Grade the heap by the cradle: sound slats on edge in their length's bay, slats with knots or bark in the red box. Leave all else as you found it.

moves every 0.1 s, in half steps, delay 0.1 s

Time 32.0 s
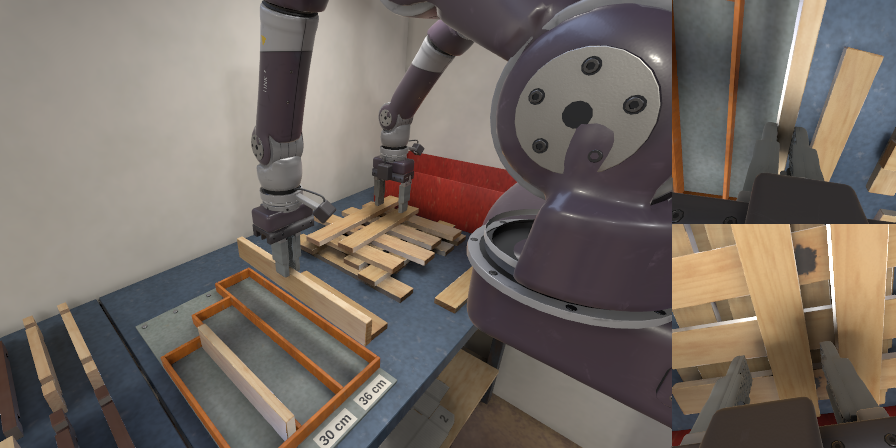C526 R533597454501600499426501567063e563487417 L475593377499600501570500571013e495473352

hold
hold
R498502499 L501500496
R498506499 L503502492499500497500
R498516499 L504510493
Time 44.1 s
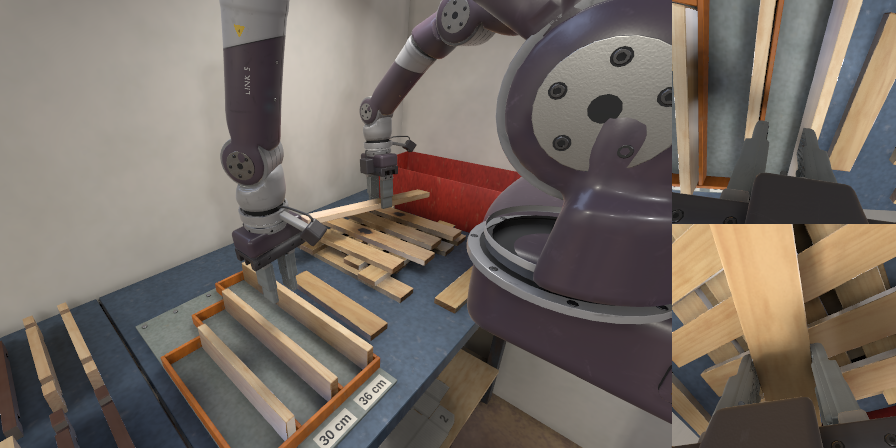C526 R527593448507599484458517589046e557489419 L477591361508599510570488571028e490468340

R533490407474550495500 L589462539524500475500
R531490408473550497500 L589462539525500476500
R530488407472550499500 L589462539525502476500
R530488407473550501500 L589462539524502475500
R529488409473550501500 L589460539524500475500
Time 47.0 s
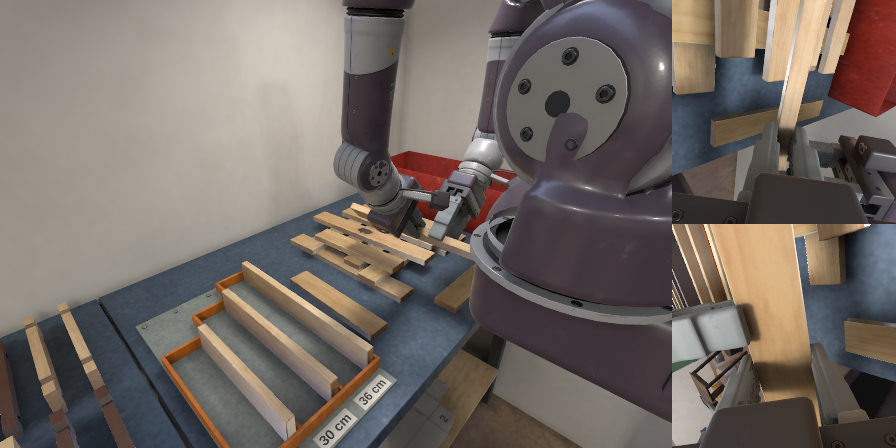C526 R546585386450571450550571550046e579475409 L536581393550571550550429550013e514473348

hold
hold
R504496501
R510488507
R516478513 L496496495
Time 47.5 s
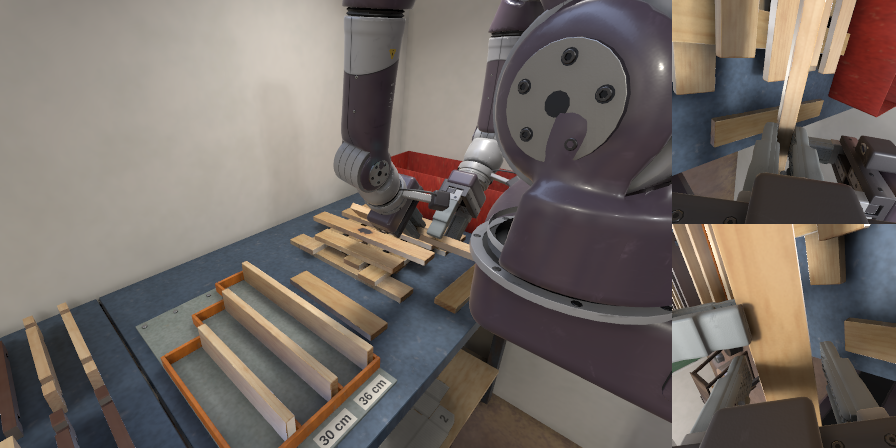C526 R546585387450571450550571550063e579475409 L536581393550571550550430550013e514473348

R522468517 L489494491499500502500
R519470522503500499500 L470492483494500506500
R501484524507500493500 L437494473486500515500
R476504530514498485500 L404502464477500523500
R445524540524498475500 L379512459470500531500
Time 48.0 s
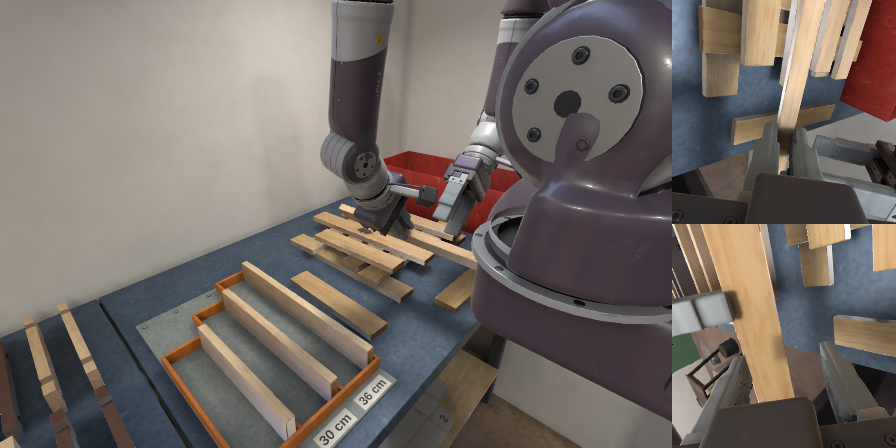C526 R549579393453574452552567553063e583469409 L527580389545577545555437555013e511470346

R424536553534498467500 L365518457465498535500
R413540563539498463500 L358520457463498538500
R412540564541498463500 L360520458463498538500
R416538562540498464500 L370518461467500536500
R421536558538498468500 L381518463469500532500
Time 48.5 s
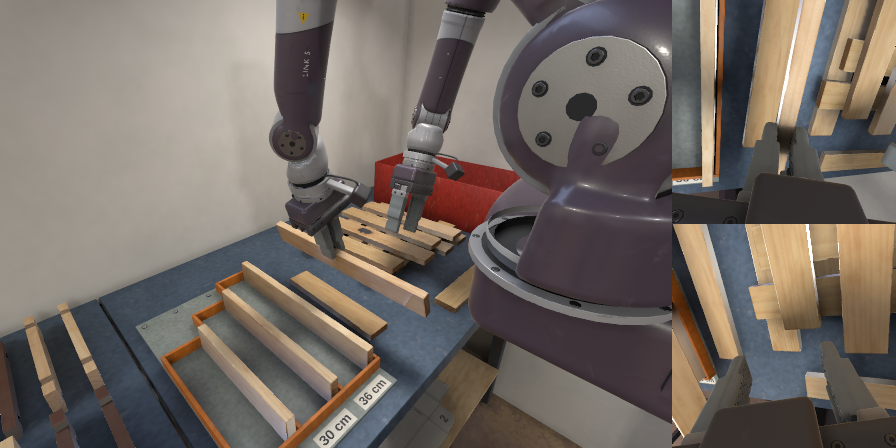C526 R529589408480595477565530569063e563469404 L493585379519597518568474568013e501465346

R432540549534500474500 L399524468474498528500
R448544540528500480500 L423530476479498525500
R470538524518500488500 L458528484487500516500
R490528512509500494500 L483522493495500508500
hold
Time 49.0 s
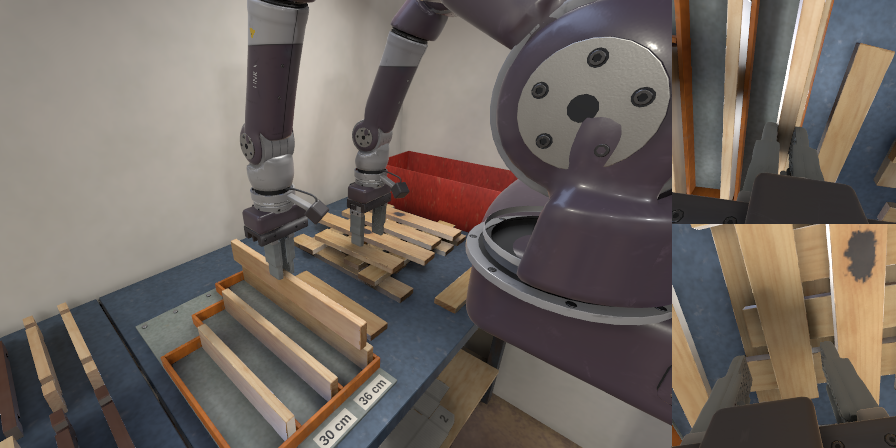C526 R515600418500600499568501574063e544479402 L473592373500600501571499571013e494471349

R504504501 L503502499
hold
L501498498
hold
hold
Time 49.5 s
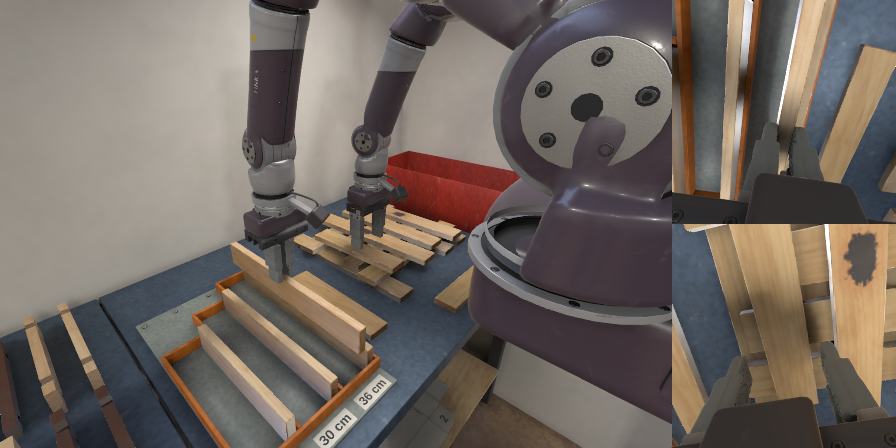C526 R515601418500600500568500574063e543481402 L473593373499600501571500571013e493472349

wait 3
R503500499 L501502498
R502504501 L501512498
R503514502 L501526498
R503524502 L501536498501500498500
R503534502 L502538501
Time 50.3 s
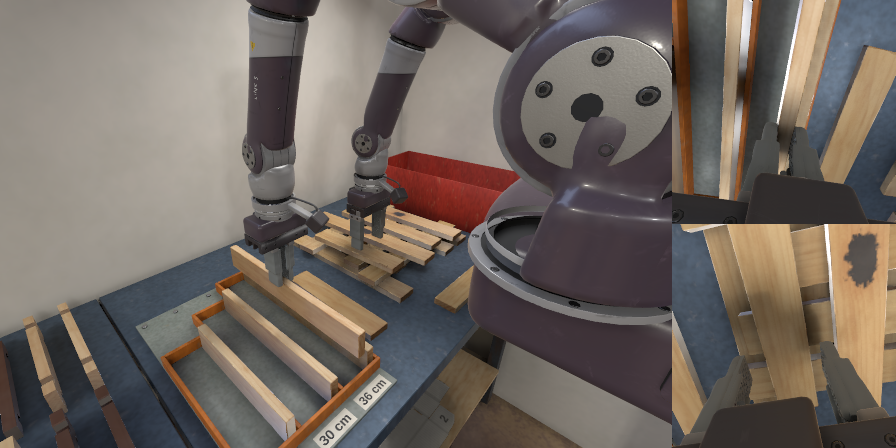C526 R515602419500600500568500574063e543482402 L473596373499600501571500571013e492475350

R502538501 L502532501
R500530500502498501500 L504520501
R501520498 L505510503
R501508498 L509506504
L509504504
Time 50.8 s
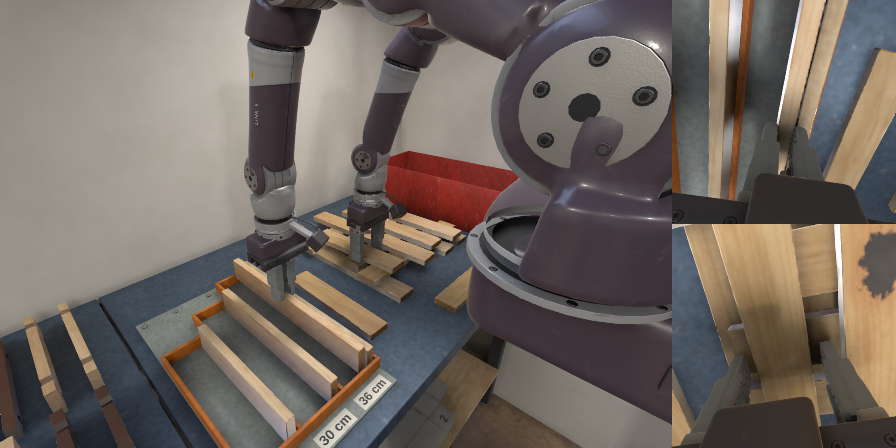C526 R515611419500600500567500574063e541490404 L473604374500600501571499571013e490481352

R503498499
L503500502
hold
hold
hold
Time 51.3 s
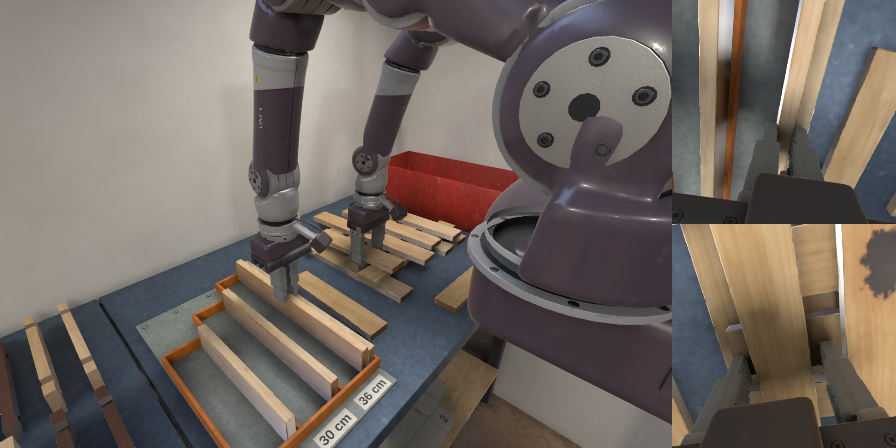C526 R516611419500600500567500574063e541490404 L474605374500600501570499571013e491482353

hold
hold
L504498501
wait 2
R501498498500500500460 L503498499500500500515
R503498499500500500460
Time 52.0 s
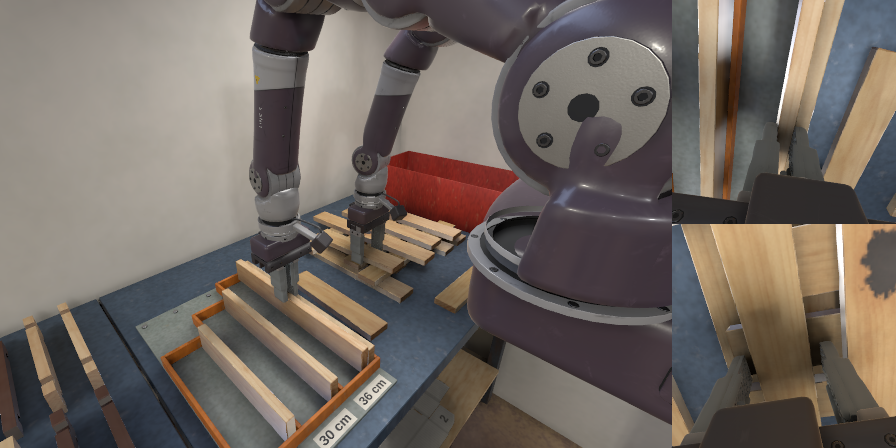C526 R515611419500600500567500574063e541490404 L474605374500600501570499571013e491482353

R503498499500500500460
R503498499500500500490 L503498499
R501496498500500500490
R501488498500500500490 L503488499
R501474498 L504476498
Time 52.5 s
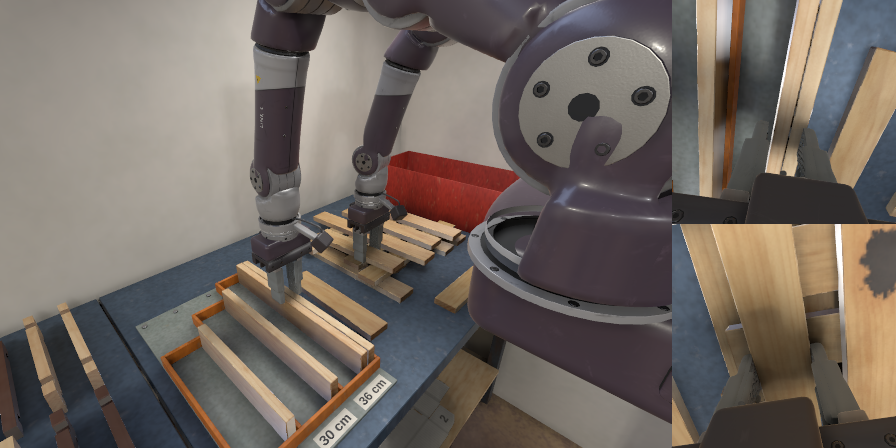C526 R516611419500600500567500574046e541490404 L474605375500600501570500571028e491482353

R503452495499500502500 L509458497504500498500
R507436486495500504500 L519446496507500493500
R514436461486502510500 L540436493515500484500
R521444435478502519500 L561434490524500475500
R529458416472502525500 L574438489530500469500
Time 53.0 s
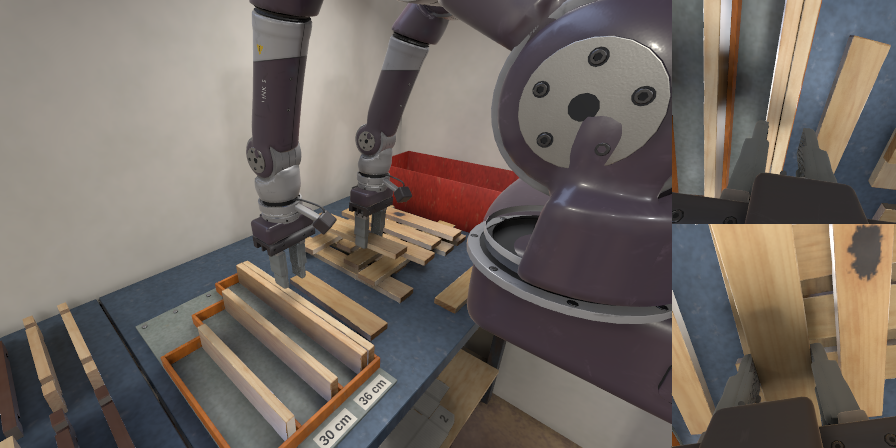C526 R516600416496600496567505574046e544479402 L478594374505600506570492571028e493472349

R530468410469502530500 L579444489532502469500
R533472399465502532500 L583442490535502465500
R535470389461502537500 L591436488538500460500e500472452
R537470385460502539500e541504489 L593440489538500460500e497482460
R536470390460502539500 L590450494536500464500
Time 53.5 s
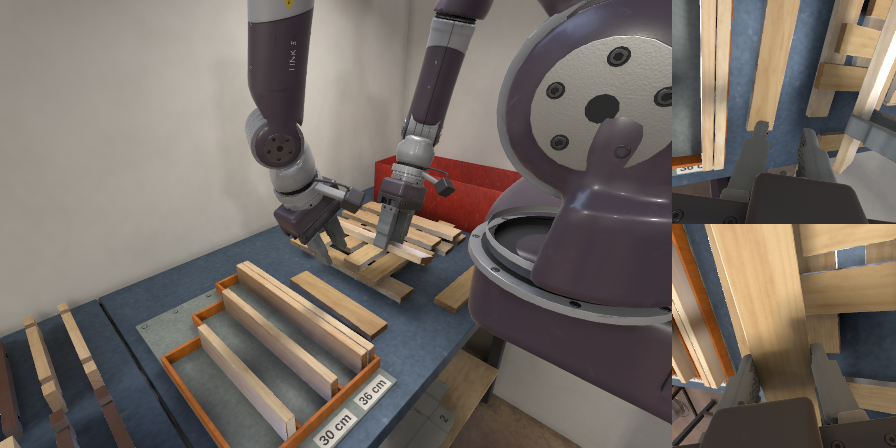C526 R524591391471591470563542566046e559472397 L499578371533589533562453563028e496462336

R529472412468502531500 L578474508529500471500
R522480438476502522500 L565506521519500482500
R515488462484500513500 L553528528
R507494483 L541538529503502495500
L530534524
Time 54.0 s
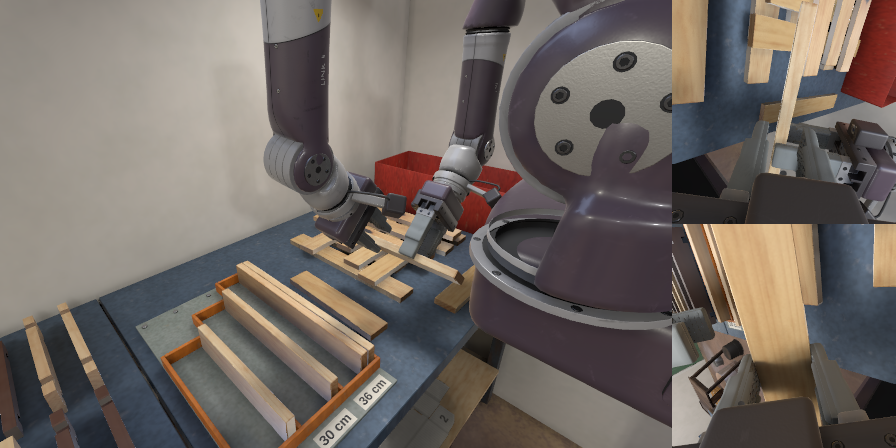C526 R530585372451572451550570551046e565475396 L517575374549571550550430551028e497465336

L520524518
L512512508
hold
hold
hold
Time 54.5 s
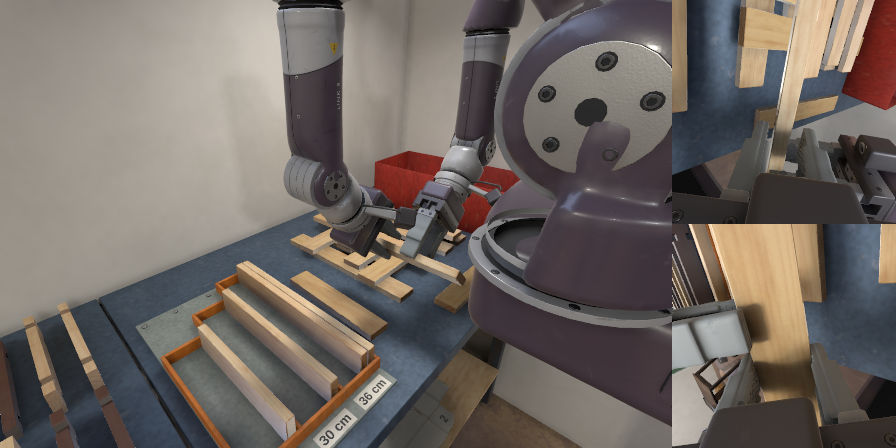C526 R531585371450571450550571550046e565475397 L521581378550571550550429550028e498471341

hold
hold
L501500498500500500472
hold
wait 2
L503498499
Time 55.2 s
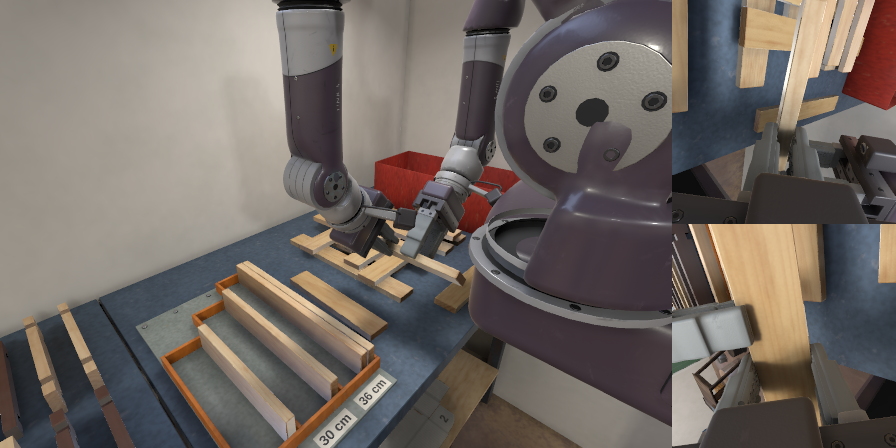C526 R531585371450571450550571550046e565475397 L521581378550571550550429550013e498471341

hold
hold
R501500498502500501517
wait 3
R506494502
R512486508
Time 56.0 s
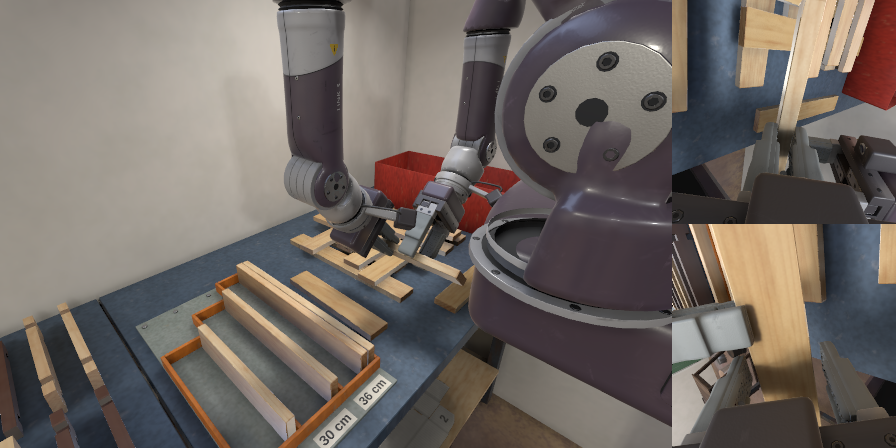C526 R531585371450571450549571551063e565475396 L521581378550571550550429550013e498471341

R519476515 L498496496
R525468521 L492492490499500502500
R516474520502500497500 L472492477495500508500
R497492512508500491500 L445494457488500514500
R471516505517502482500 L416500438481500518500
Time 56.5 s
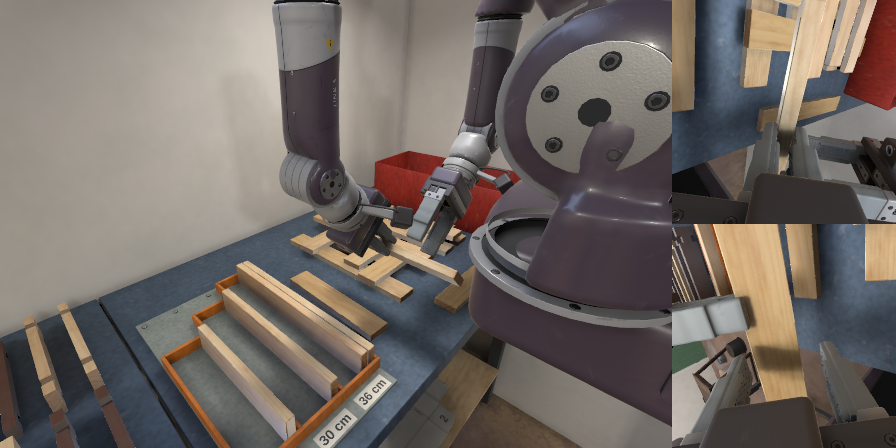C526 R535579375450571451550570551063e570469398 L519580376548572549551431551013e498470339

R444538502525502473500 L395510426475500524500
R425552501532502466500 L384518422470500528500
R416558500538504460500 L381520419468498531500
R426550499535504465500 L397514430471498529500
R447536501528502475500 L427510447479500522500
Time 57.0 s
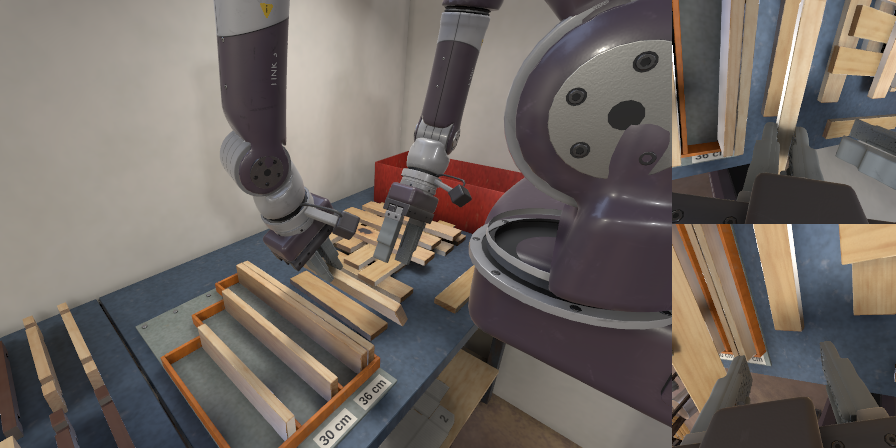C526 R520590377471591470565542563063e554470387 L493583358532589532563455563013e490464329

R465524503520502484500 L450506463485500516500
R472520503516502487500 L459504471487500513500
R472520503514502485500 L459504471487500513500
R468524501514502485500 L453506467487500513500
R466530501514502485500 L438508457485500516500
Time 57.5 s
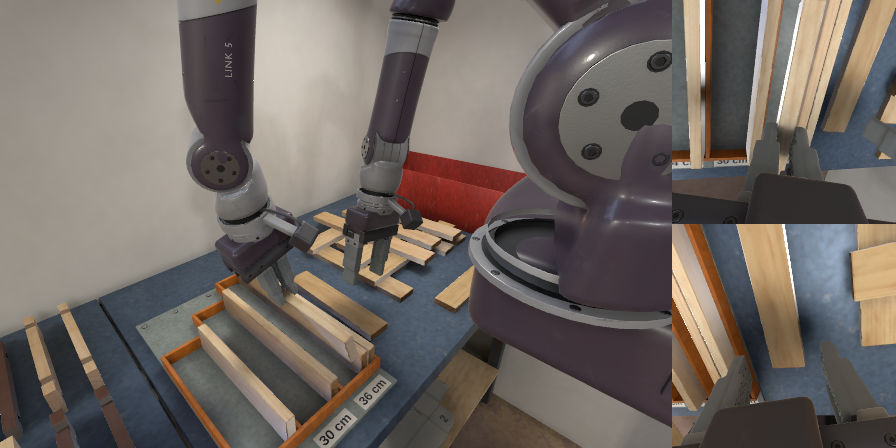C526 R509598377488599488571517568063e536474380 L477585348518597519568474569013e486463326

R466536501517502485500 L424510448480500520500
R473536504516502487500 L425516446479500522500
R485530505 L434526454482500520500
R496520502506500499500 L456528469487500516500
R502508501502500501500 L479524484
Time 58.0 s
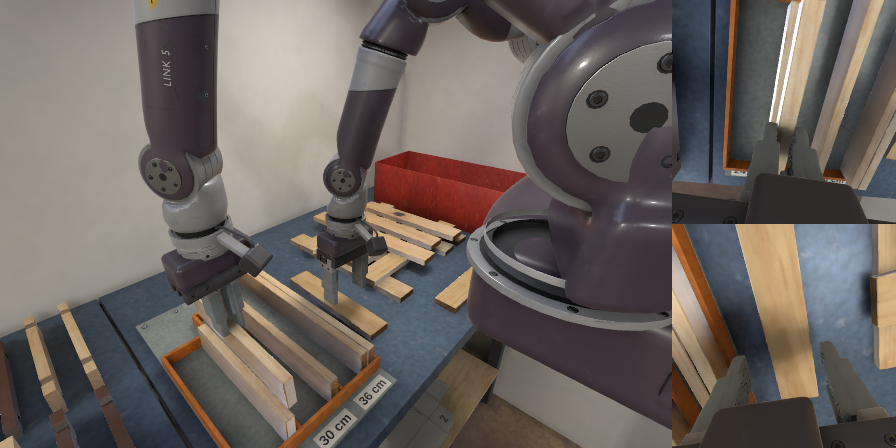C526 R502607378500600499573500568063e530485374 L459589336503600504571495571013e480466323

L494516494
hold
hold
hold
R503502502 L503500502
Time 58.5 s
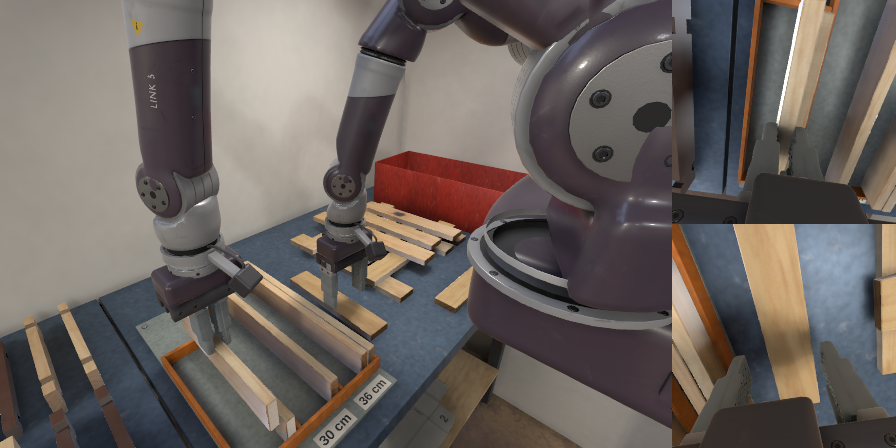C526 R501608378500600500573500568063e529486374 L456593334499600501571499571013e478470324

R506506506 L505504503
R507514507 L505512503
R506520506 L503522502501500498500
R503530502 L502534501
R502536501 L503540499
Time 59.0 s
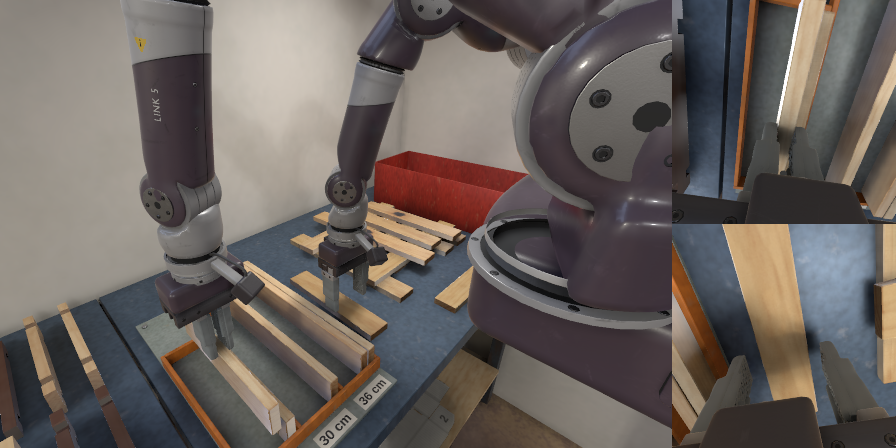C526 R502612379500600500573500568063e529489375 L456597335500600502571499571013e476472325

R502532501 L504534501
R503522499 L505520503
R503510499 L508510505
L510506507
hold
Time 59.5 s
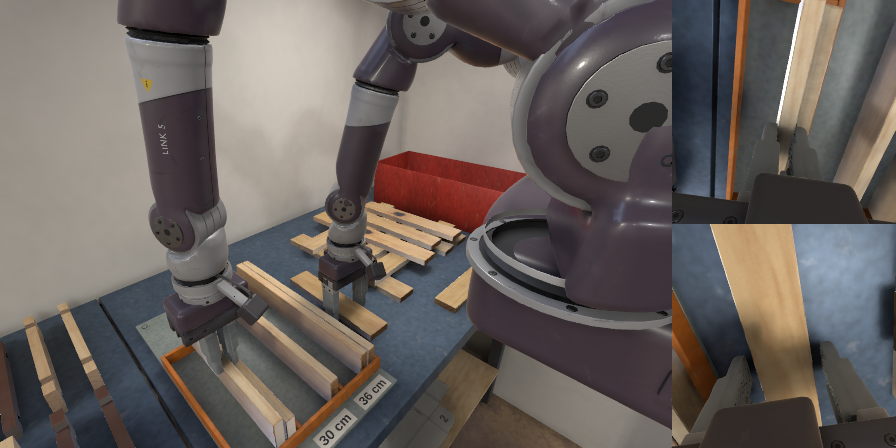C526 R502618379500600500573500568063e527495375 L457604335500600502571499571013e474479326

L505502503
hold
L504498501
hold
L504496501500500500500
hold
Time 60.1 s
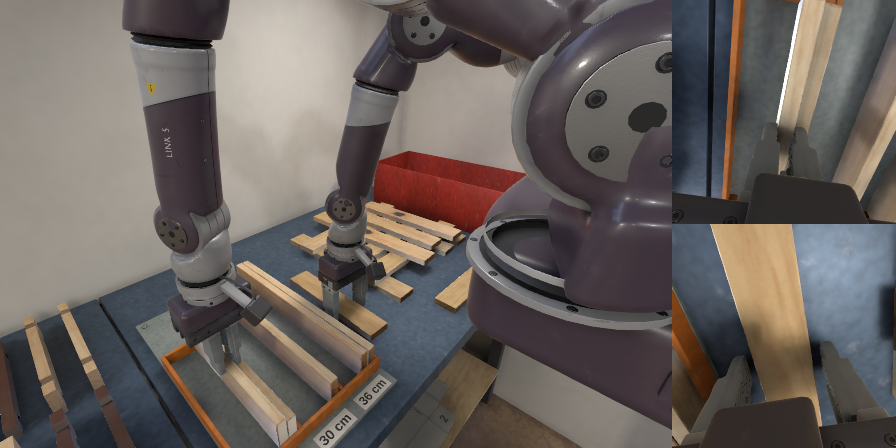C526 R502618379500600500573500568063e527495375 L457605336500600502570499571013e474480327

hold
hold
hold
R504498501
hold
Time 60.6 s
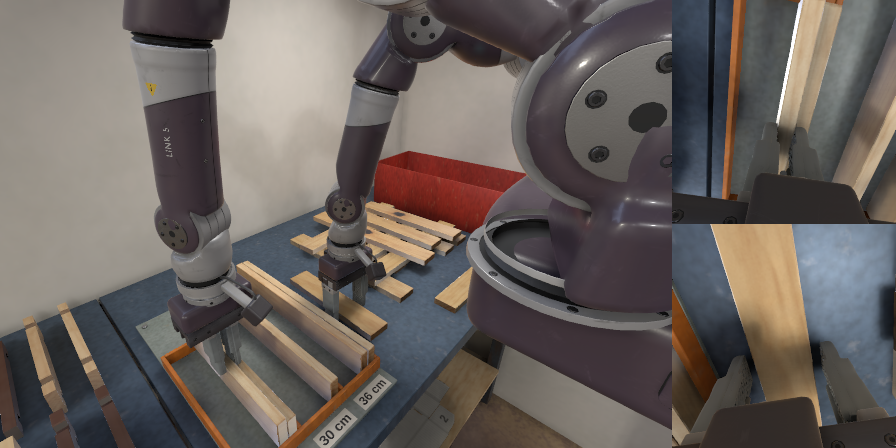C526 R502618379500600500573500568063e527495375 L457605336500600501570499571013e474480327

R503498502
hold
hold
hold
R503500499500500500460 L502498501500500500515
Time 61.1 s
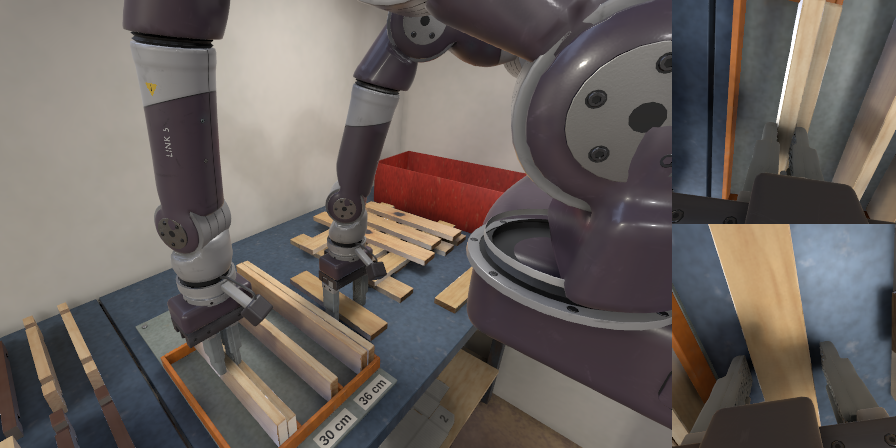C526 R502618379500600500573500568063e527495376 L457605336500600501570499571013e474480327

R503500499500500500460
R503498499500500500460
R503498499500500500490
R503492499500500500490 L503492499
R503482499500500500490 L503484499
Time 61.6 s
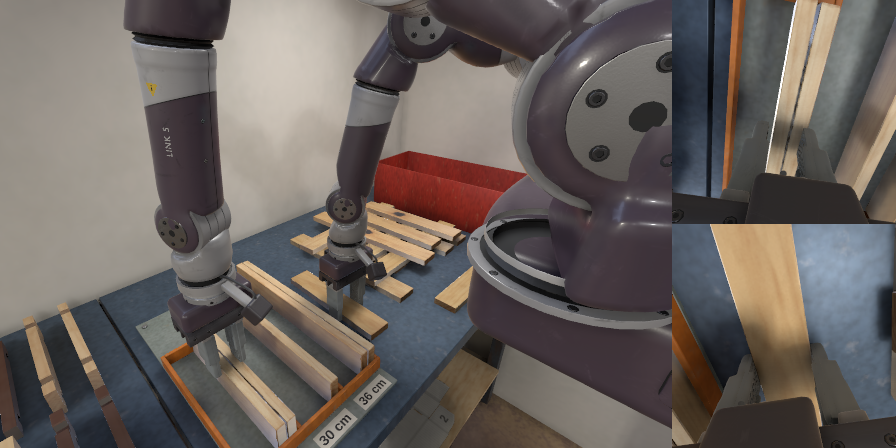C526 R502618379500600500573500568046e527495375 L457605336500600501570499571028e474480327

R504464501499500502500 L508470503501500498500
R507442500498500503500 L514452507504500498500
R512436496494500506500 L525446514506500494500
R519448493490500508500 L536456519508500491500
R523462494488498511500 L544466524510500488500
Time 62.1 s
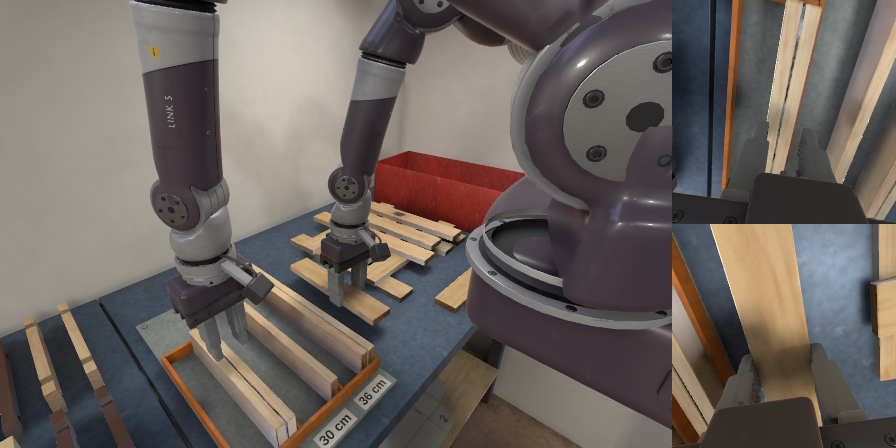C526 R503608379498600498573503568046e530485376 L459596337502600504570496571028e478472326

R523466494488498514500 L543468526513500487500
R528470494487498513500 L545472527513500487500
R530476494486498515500 L546476525513500487500
R530480494485500516500 L547476526513502487500
R530480494486500517500 L547476526513502487500e507486504
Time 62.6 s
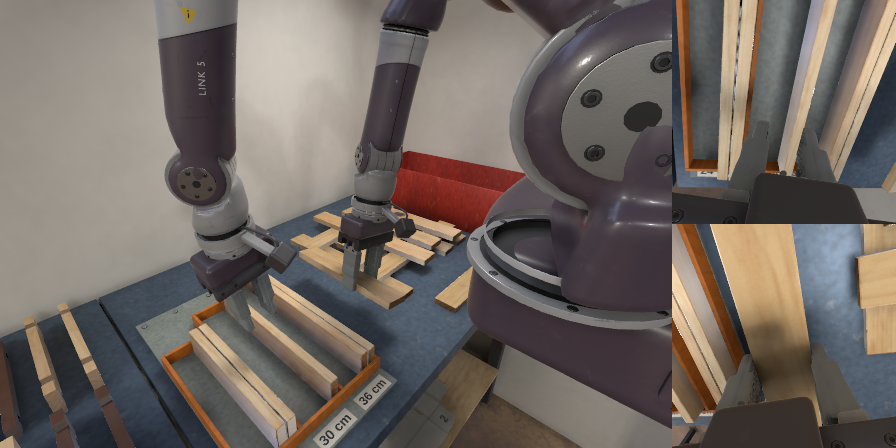C526 R509600377487598487571519568046e536476380 L470589344513598514569481570028e483466325

R534482491485498516500e528496511 L547478526513500487500e508488503
R544476488479496522500 L562472536517500482500
R559464486470496531500e576492540 L587458553526500474500e514492504
R569454486464498536500 L609446564531500470500
R574454482463496535500 L616442567532500469500
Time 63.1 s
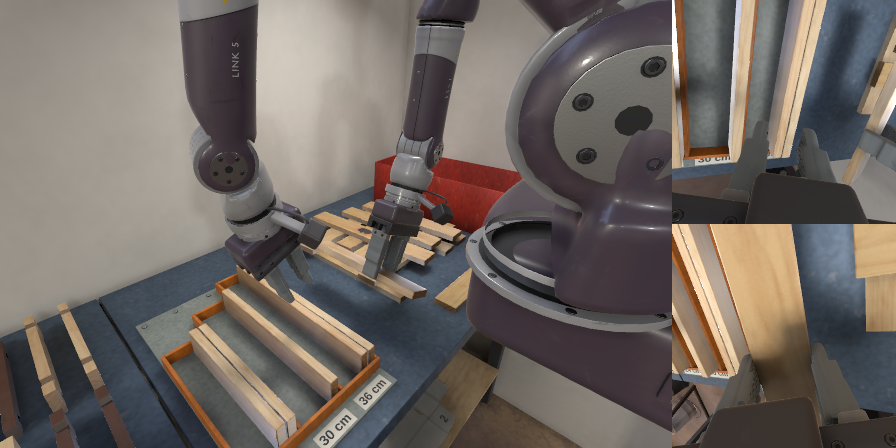C526 R518593374468590470564544563046e550473387 L485582353527592528565461565028e487462326

R560460485470496528500 L610448565531500468500
R541472489480498520500 L600462563529500471500
R521486490488498511500 L584488558521500478500
R509494494 L568514549514502485500
L552532541
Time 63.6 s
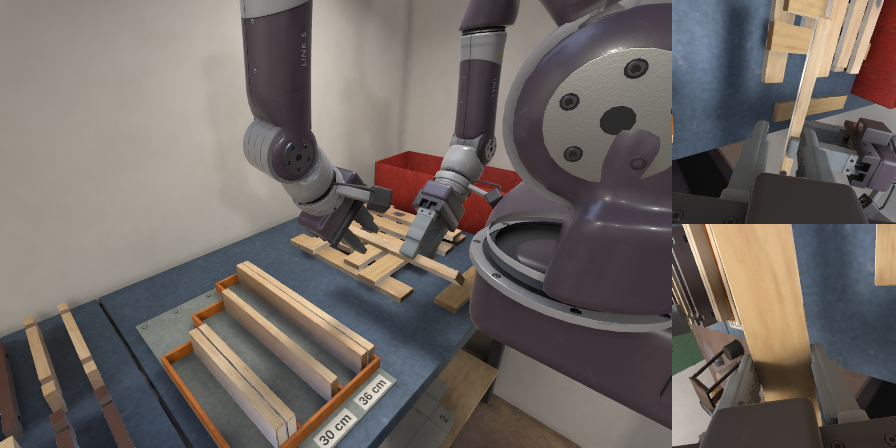C526 R531585371450571451550570551046e563474398 L512572369547574548552433553028e494461332

L539538532504500498500
L530532524
L519522515
L511512505
hold
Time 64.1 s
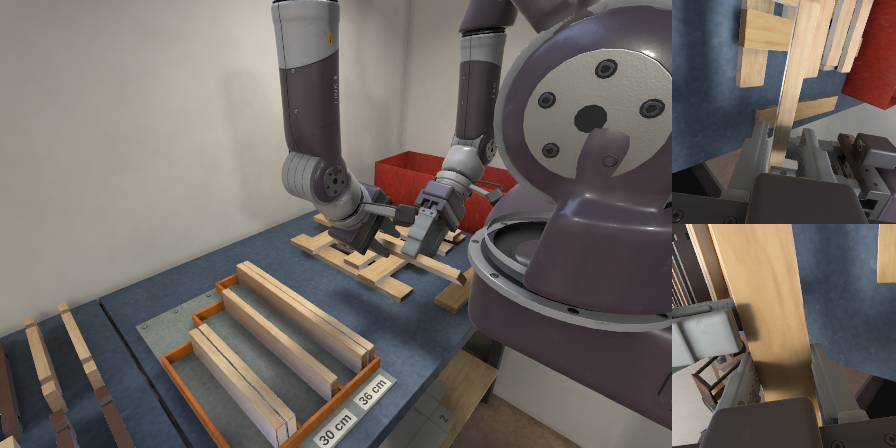C526 R531585371450571450550570551046e563474398 L521580378550571550550429550028e497470342

hold
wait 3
R501498498 L501500498
hold
hold
L501498498500500500472
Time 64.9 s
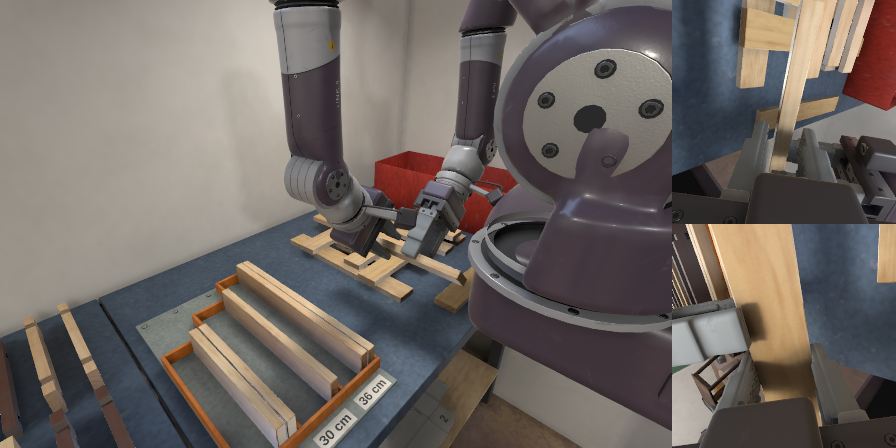C526 R531585371450571450550570551046e563474398 L521581378549571550550429550028e497471343

hold
hold
hold
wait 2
R501500498500500500515
hold
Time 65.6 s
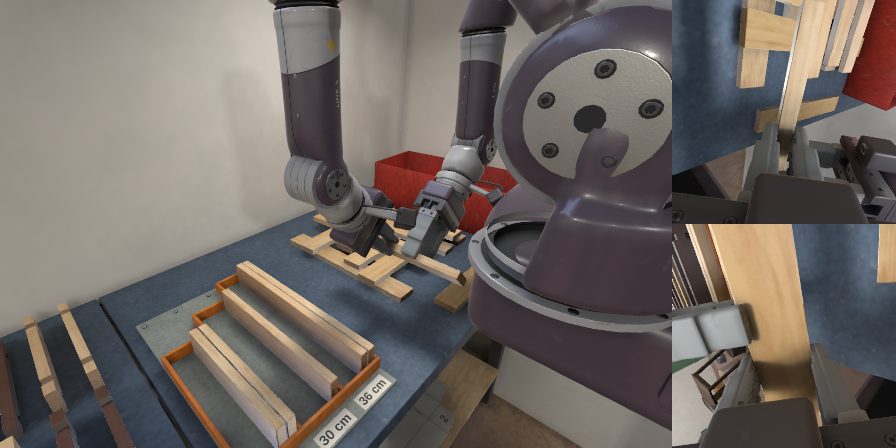C526 R531585371450571450550570551047e563474398 L521581378550571550550429550013e497471343

hold
R501498498
R503496499
R507490504
R513484513 L499498497
R518476531502500497500 L494494491
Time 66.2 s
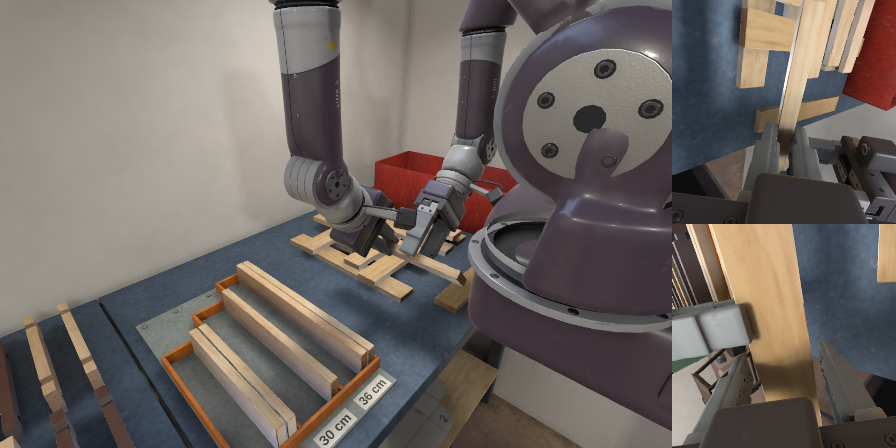C526 R531584371450571450550570551061e563474398 L521581378550571550550429550013e497471343

R518478553508500491500 L479492481495500504500
R506492578518500483500 L451494461489500510500
R492512600525500476500 L425498443483500518500
R481526617530498469500 L401508428477500523500
R477534623534498467500 L387516421470500528500
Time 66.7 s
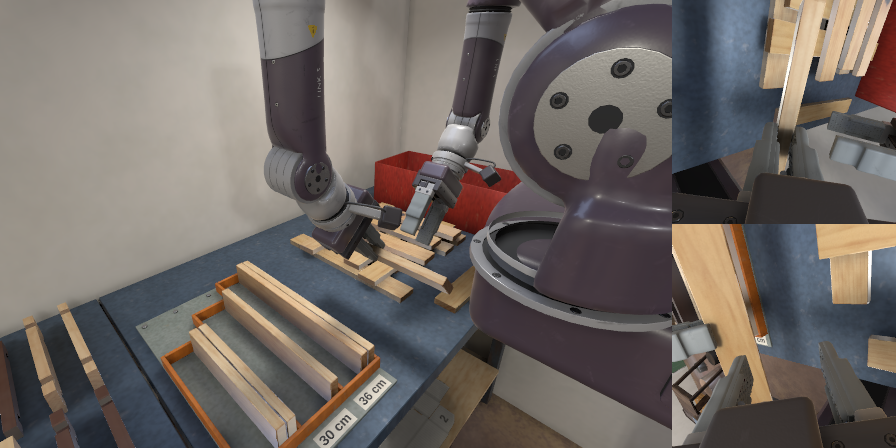C526 R533582388458581458556559558061e567467403 L512580371545577546554436554013e493467336

R474536627536500466500 L381518419469500530500
R476534628536500466500 L380518417469500532500
R477534626538500468500 L380518417469500532500
R476536621537500469500 L380516417468498531500
R480538599531500475500 L382516418468498531500
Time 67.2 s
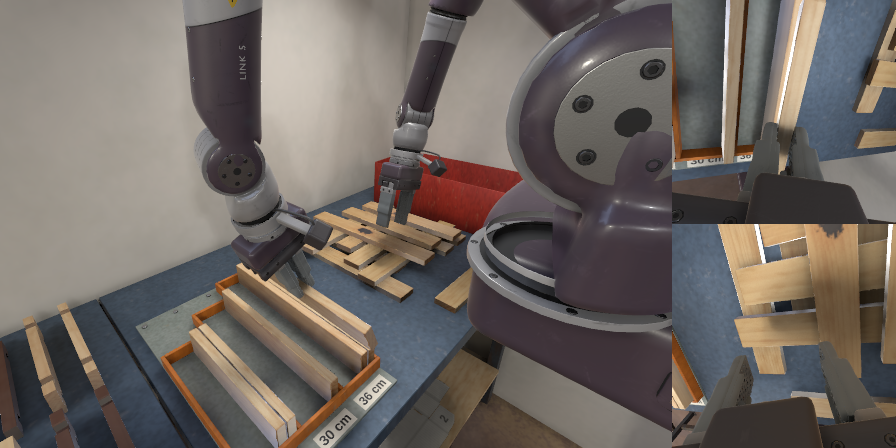C526 R528591420486598484567522571061e557471410 L482584350523594524567466566013e486463326

R487540575522500481500 L388518422470500531500
R494534542514500490500 L407524437476500525500
R499524516 L434530454482500520500
R501512503 L464528474490500512500
R503504499 L488522490
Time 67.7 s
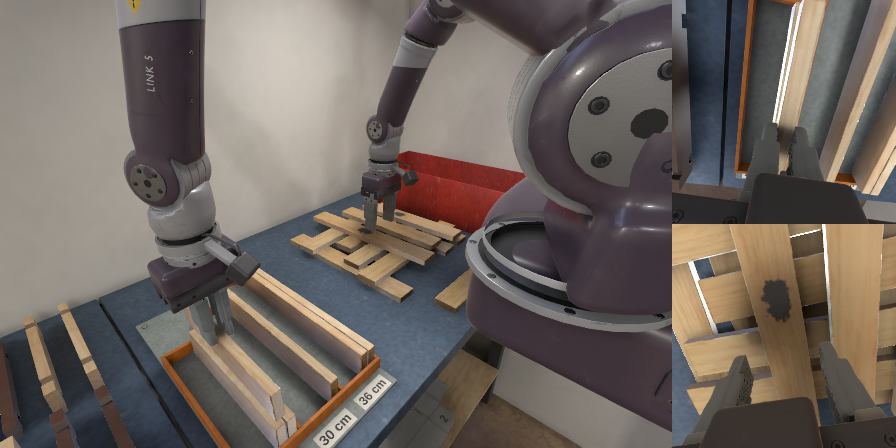C526 R524600436500600499569501573061e550481413 L456590333502600503571497571013e478467322

R503500499
L503502499
hold
hold
R502502501 L500500500
R502506501501498498500 L498504499
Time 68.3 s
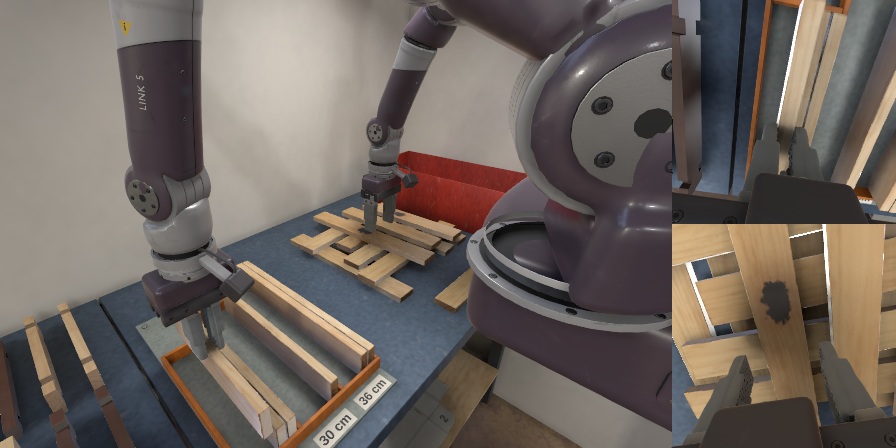C526 R524601436500600500569500573061e550482413 L454593332499600501571500571013e476470322

R501516503 L498514499
R499524502 L500524500
R502534501 L500534500
R503538499 L503540499
R503532499 L504532501
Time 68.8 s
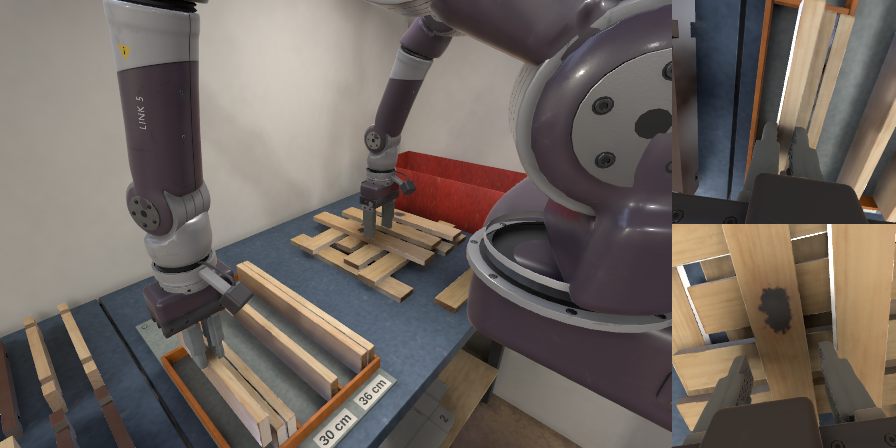C526 R524606437501600500568499573061e549487414 L453599332500600501571500571013e474474323

R501520498 L505518503
R503510499 L508510503
R503502499 L508506505
L507502504
L505500503
